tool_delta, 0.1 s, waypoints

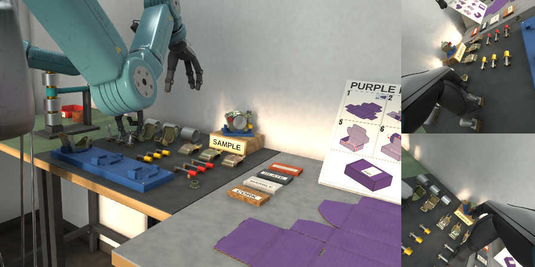R -45 112 924, 0 100 0, 58 0 82, 96, tips 15 -12 123, 21 106 124, 4 106 125. L -212 286 1053, 1 100 0, -99 1 -17, 12, tips 15 -27 124, 15 -65 125, 6 -44 75. Base. Camera 335, 1 25 97, 100 -6 0

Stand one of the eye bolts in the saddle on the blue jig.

R500500500 L500500500500500500493t500495500i500503500m500500500
